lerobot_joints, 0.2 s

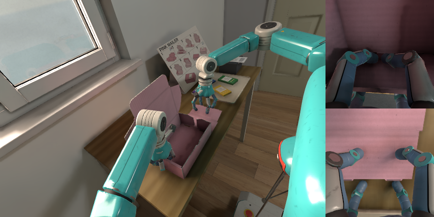R joints 86 63 -77 104 98 -73 101, 486 -210 757, 0 18 -98, 71 -69 -13, 66, tips 0 -40 123, 39 0 123, 0 39 123, -40 0 123. L joints 81 45 -62 103 81 -95 117, 482 145 768, 7 2 -100, -71 -70 -6, 12, tips 0 12 120, 13 0 120, 0 -13 120, -12 0 120. Torso joints 260. Base. Camera 205 341 1273, 57 -55 -61, -78 -59 -20
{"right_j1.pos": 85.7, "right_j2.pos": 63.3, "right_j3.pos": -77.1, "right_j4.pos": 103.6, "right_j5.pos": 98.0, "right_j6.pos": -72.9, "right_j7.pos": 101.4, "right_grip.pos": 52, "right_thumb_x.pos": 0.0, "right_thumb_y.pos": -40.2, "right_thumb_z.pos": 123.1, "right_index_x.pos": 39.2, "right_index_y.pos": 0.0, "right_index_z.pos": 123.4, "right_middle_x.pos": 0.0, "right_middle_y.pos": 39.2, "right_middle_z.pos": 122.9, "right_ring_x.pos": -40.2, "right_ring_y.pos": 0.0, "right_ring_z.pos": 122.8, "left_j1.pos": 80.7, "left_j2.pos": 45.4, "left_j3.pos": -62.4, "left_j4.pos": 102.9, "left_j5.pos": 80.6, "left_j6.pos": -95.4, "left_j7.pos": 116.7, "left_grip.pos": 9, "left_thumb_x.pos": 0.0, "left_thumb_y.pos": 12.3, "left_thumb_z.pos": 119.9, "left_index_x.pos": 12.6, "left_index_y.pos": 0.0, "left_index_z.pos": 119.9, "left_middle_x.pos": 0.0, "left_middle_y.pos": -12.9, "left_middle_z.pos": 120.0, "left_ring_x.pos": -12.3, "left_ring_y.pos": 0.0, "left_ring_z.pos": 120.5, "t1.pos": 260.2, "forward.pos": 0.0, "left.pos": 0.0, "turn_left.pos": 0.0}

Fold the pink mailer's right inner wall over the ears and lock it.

{"right_j1.pos": 85.5, "right_j2.pos": 62.8, "right_j3.pos": -77.1, "right_j4.pos": 103.4, "right_j5.pos": 97.9, "right_j6.pos": -72.5, "right_j7.pos": 101.5, "right_grip.pos": 53, "right_thumb_x.pos": 0.0, "right_thumb_y.pos": -40.2, "right_thumb_z.pos": 123.1, "right_index_x.pos": 39.4, "right_index_y.pos": 0.0, "right_index_z.pos": 123.4, "right_middle_x.pos": 0.0, "right_middle_y.pos": 39.3, "right_middle_z.pos": 123.7, "right_ring_x.pos": -39.5, "right_ring_y.pos": 0.0, "right_ring_z.pos": 122.3, "left_j1.pos": 80.7, "left_j2.pos": 45.4, "left_j3.pos": -62.4, "left_j4.pos": 102.8, "left_j5.pos": 80.6, "left_j6.pos": -95.4, "left_j7.pos": 116.6, "left_grip.pos": 0, "left_thumb_x.pos": 0.0, "left_thumb_y.pos": 0.8, "left_thumb_z.pos": 112.7, "left_index_x.pos": -7.4, "left_index_y.pos": 6.0, "left_index_z.pos": 106.9, "left_middle_x.pos": 1.0, "left_middle_y.pos": 7.8, "left_middle_z.pos": 106.3, "left_ring_x.pos": 4.7, "left_ring_y.pos": 5.0, "left_ring_z.pos": 109.4, "t1.pos": 259.9, "forward.pos": 0.0, "left.pos": 0.0, "turn_left.pos": 0.0}
